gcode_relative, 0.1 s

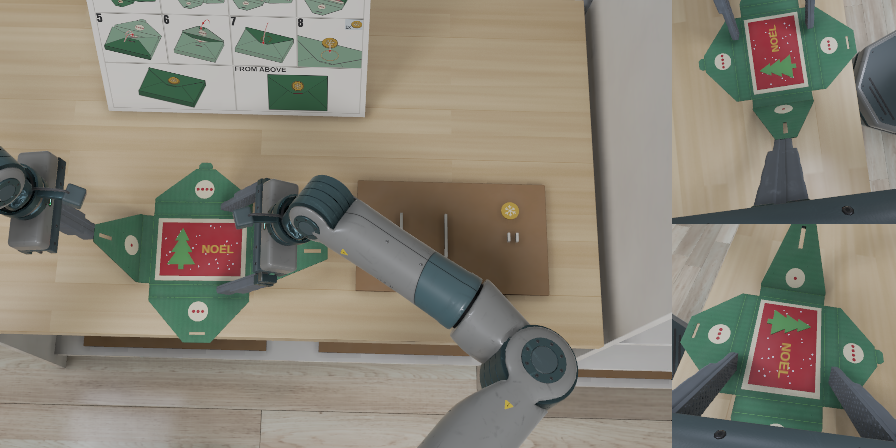R 593 -304 17, 20 53 -82, 93 -36 0, 122. L 669 -118 88, -7 -19 -98, -93 36 0, 0. Base. Camera 219 -338 1335, 26 -10 -96, -35 -94 0

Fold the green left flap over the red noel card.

T1 G91 G1 X0.0 Y0.0 Z0.0 A0.0 B0.0 C0.0 S121.8
T2 G91 G1 X-5.1 Y-14.6 Z-2.7 A0.1 B-0.1 C-0.6 S0.0
